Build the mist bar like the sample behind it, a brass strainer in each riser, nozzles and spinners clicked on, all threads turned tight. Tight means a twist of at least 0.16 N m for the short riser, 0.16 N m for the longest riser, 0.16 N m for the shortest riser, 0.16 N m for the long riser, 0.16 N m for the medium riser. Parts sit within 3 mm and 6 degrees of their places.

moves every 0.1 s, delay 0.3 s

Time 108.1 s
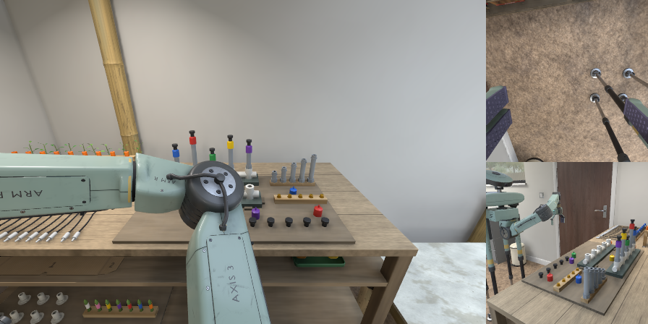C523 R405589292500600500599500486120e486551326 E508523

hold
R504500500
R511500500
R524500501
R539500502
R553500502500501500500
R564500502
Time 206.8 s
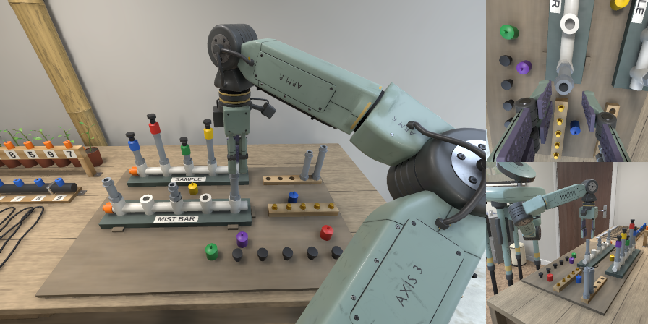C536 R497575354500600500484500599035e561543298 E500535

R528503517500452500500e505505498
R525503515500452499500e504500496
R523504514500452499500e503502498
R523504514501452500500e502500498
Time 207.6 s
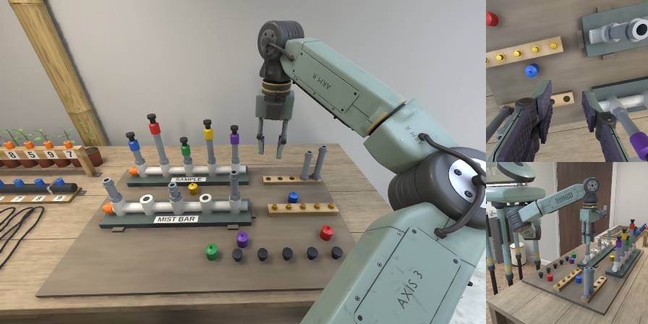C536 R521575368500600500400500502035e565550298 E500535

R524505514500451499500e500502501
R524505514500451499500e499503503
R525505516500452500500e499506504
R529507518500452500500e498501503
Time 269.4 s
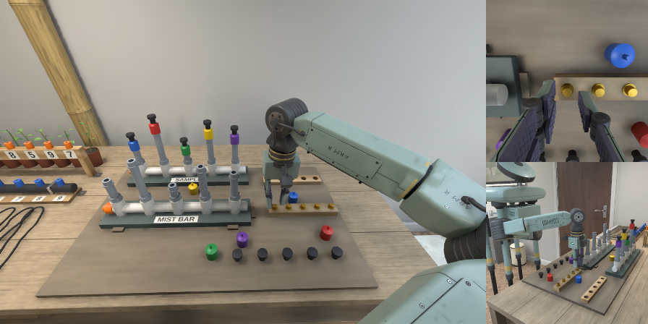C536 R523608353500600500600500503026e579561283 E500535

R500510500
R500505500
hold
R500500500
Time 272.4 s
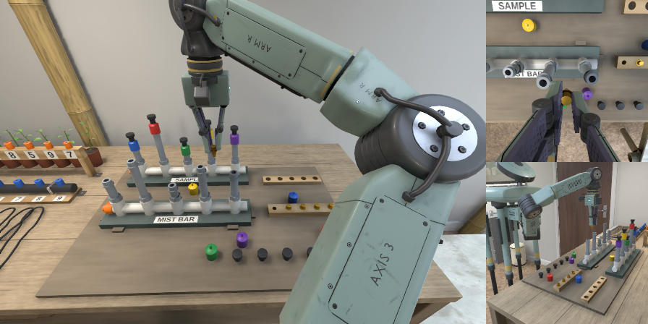C536 R475561351500600499600500502010e543536309 E500535

R431497498
R431500498
R432507499
R436516499
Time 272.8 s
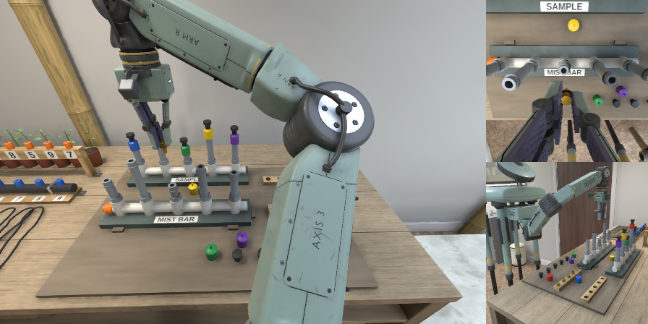C536 R451559351501600499600500502010e525535317 E500535

R450528500
R464535500
R481533501501500501500
R491528501
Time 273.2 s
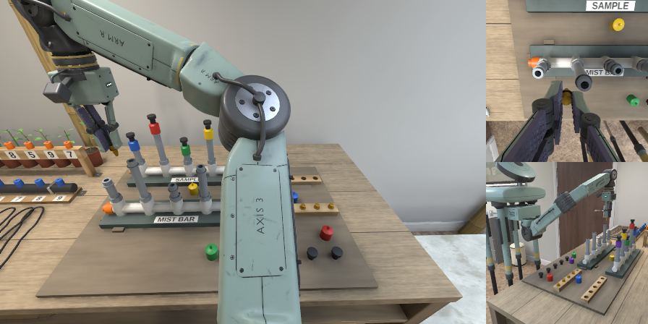C536 R420562349501600499600499502010e497537322 E500535

R498519501
R500512500
R501505500
hold
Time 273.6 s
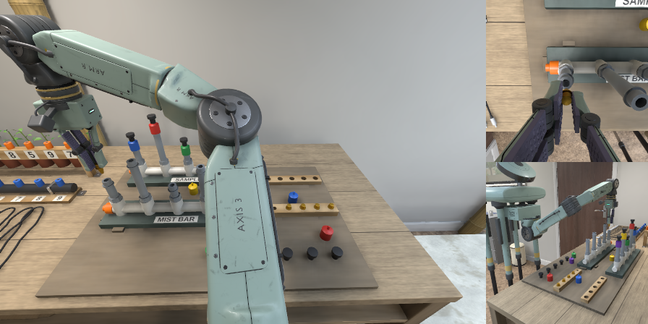C536 R412574349501600500600499502010e494541325 E500535

hold
hold
R500504501
R500509501
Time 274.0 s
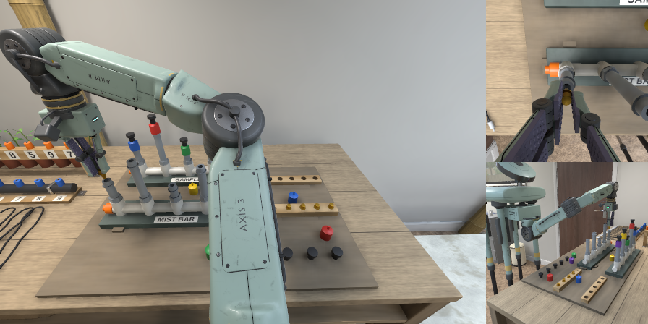C536 R412577349500600500600500502010e495542326 E500535

R500512501
R500513500
R500510500
R500507500
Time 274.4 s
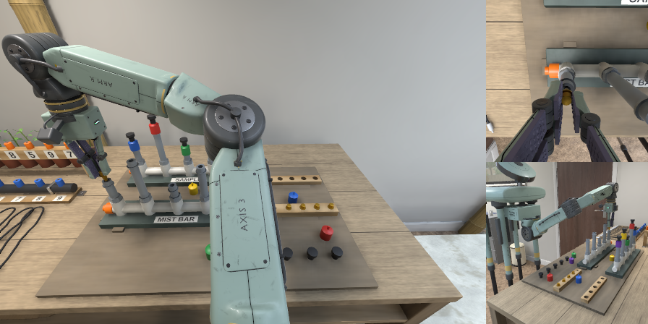C536 R412580350500600500600500503010e496543326 E500535

hold
R500501500
hold
hold
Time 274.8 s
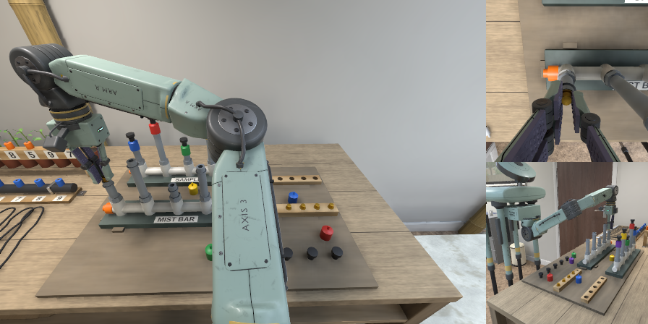C536 R412583350500600500600500502010e497545327 E500535

hold
R500501500500500500513
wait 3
R500499500
R500493500
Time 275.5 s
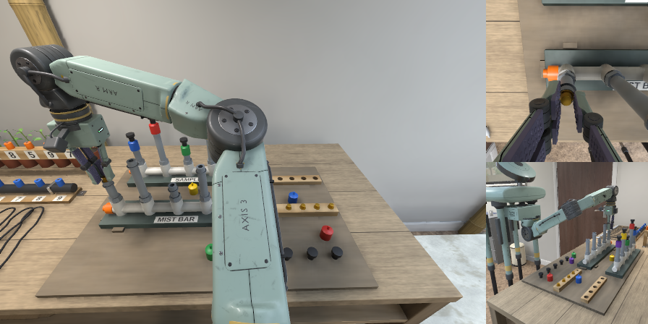C536 R412584350500600500600500502018e497545327 E500535

R500485500500500500503
R503471501
R508461504
R520459511
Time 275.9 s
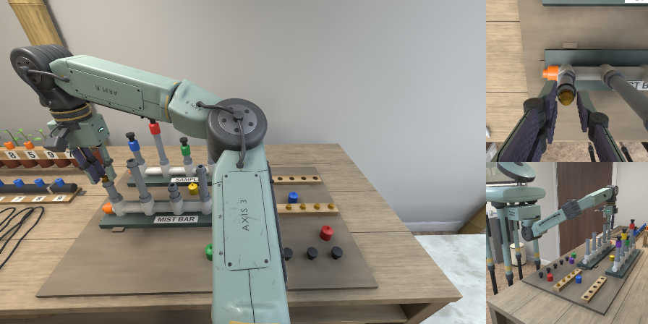C536 R412583350500600500600500502023e497545327 E500535

R532467519
R546482527
R555497531
R558511532
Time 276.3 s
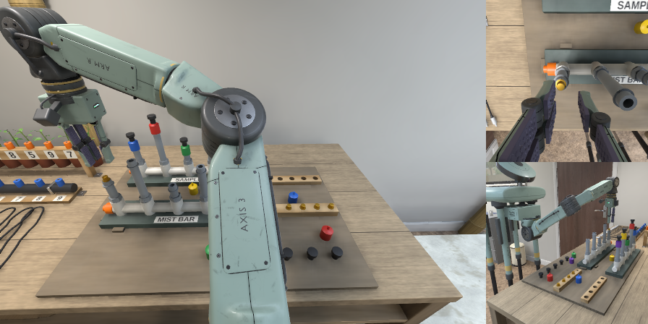C536 R416568352500600500600500503026e496539324 E500535

R557518531
R558523529e543512498
R557524524
R561526518
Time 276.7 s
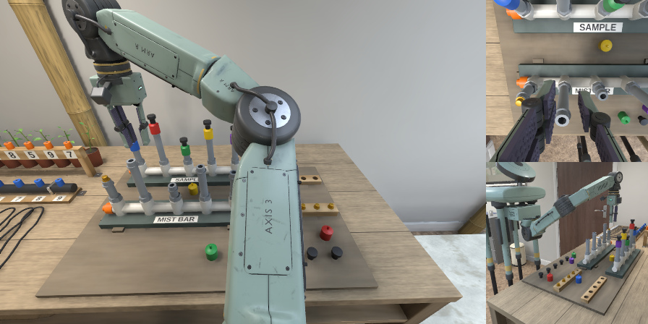C536 R437565364499600500600501503026e510540324 E500535

R562526513
R562525505
R562525498
R561525490
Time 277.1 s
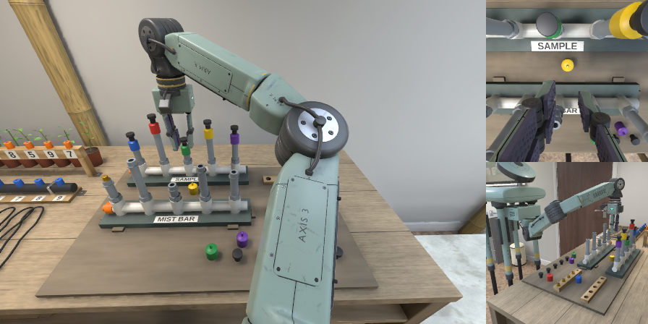C536 R462575374500600500600500503026e529546322 E500535

R560525485
R559524479
R558524475e546516461
R558524472e543510454
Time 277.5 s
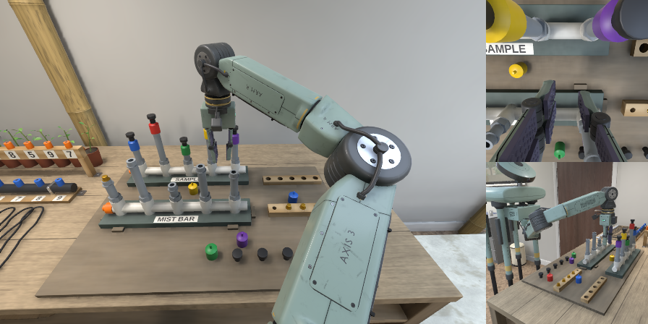C536 R487586374500600500600500503026e550553314 E500535

R557523471e537501449
R551522474e530503453
R544520477
R532516484
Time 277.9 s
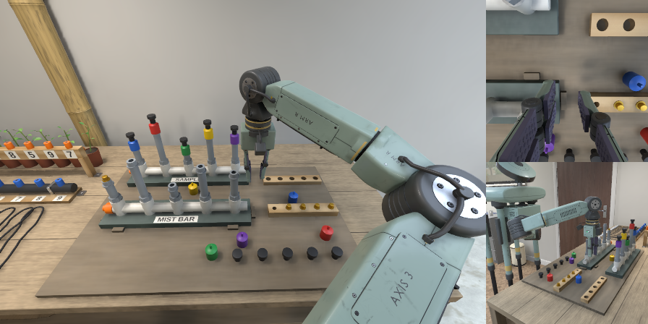C536 R512597364500600501600500503026e570559298 E500535

R523512489
R512509494
R505508497
R500505500
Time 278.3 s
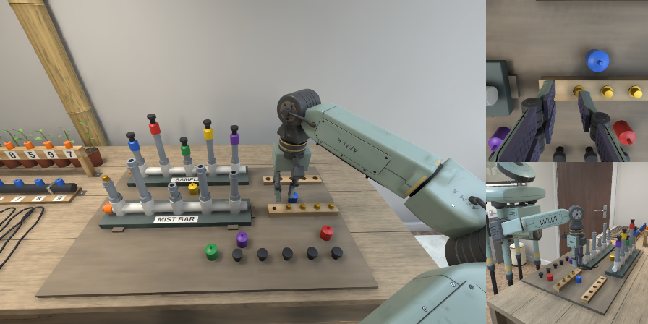C536 R531605355500600500600500502026e581563281 E500535

hold
hold
hold
R501506500
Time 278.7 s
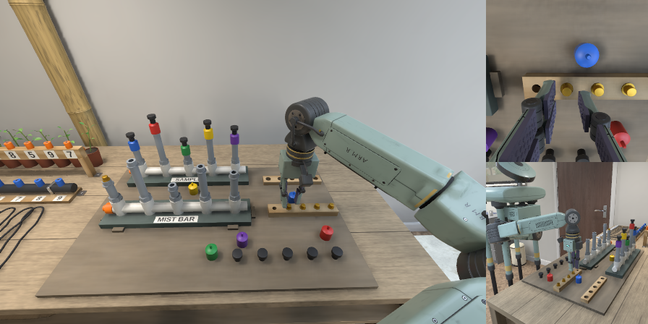C536 R534608353500600500600500503026e582565279 E500535

R501511500
R501513500
R500510500
R500506500
hold
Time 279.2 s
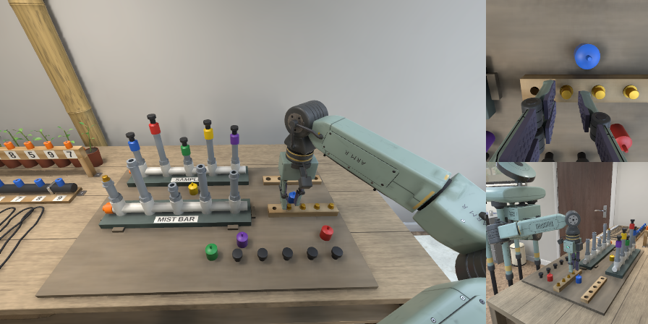C536 R534610353500600500600500502026e582566279 E500535

hold
R500500500500500500482
hold
hold
hold
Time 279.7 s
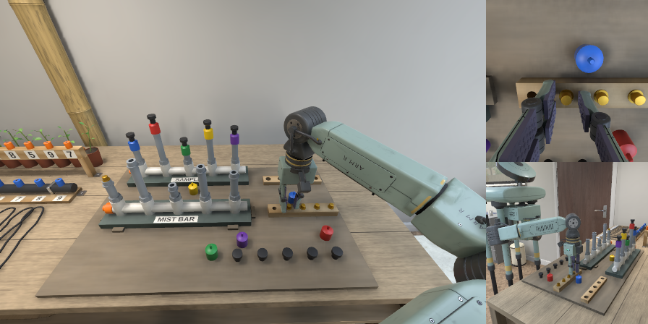C536 R534613353500600500600500502026e583567279 E500535

hold
hold
hold
hold
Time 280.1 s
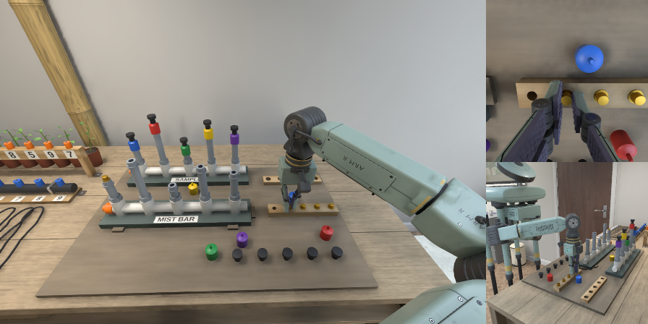C536 R534613353500600500600500503011e583567279 E500535

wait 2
R500494500
R500487500
R500477500
R499469500
R494458500
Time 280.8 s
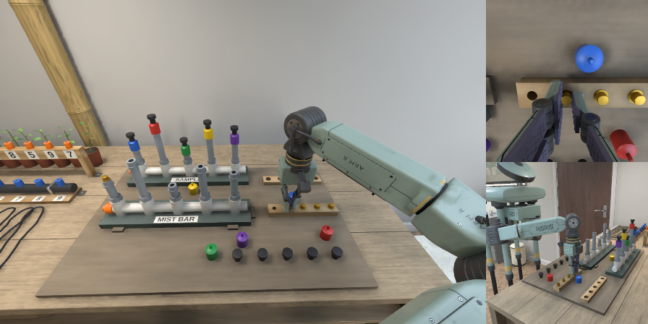C536 R534612353500600500600500502010e583567279 E500535

R488450500
R477446499
R467447499e479466514
R457455499
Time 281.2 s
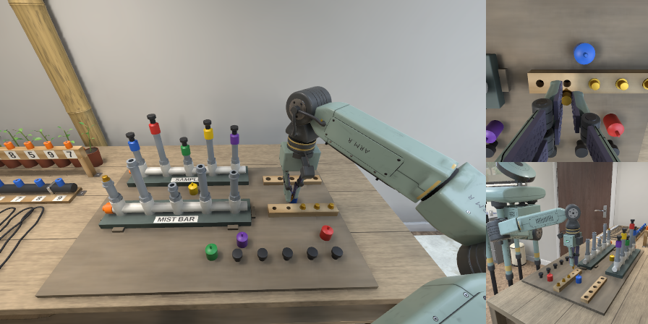C536 R533600353500600500600500502010e581561279 E500535

R448462499
R441470498
R439476498e467475524
R437482498e466482527
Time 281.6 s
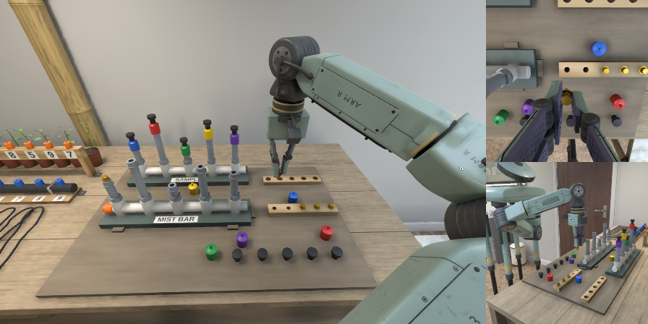C536 R521578353500600500600500502010e572548285 E500535

R436485498e464492534
R436487499e461495534
R436487499e458499535
R436486498e454497531
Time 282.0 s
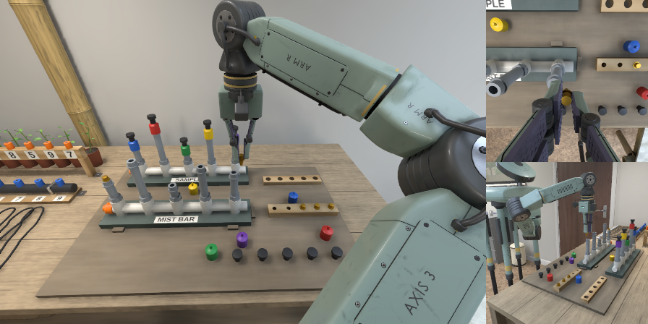C536 R496568352500600500600500502010e559538296 E500535

R435487498
R435488498
R436491498e446496520
R444495499e451502518
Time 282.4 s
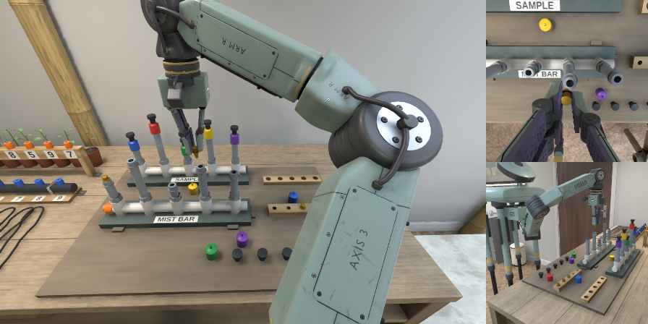C536 R466561351500600500600500502010e535535312 E500535

R453500499e459504513
R467506500
R480510500
R491511501
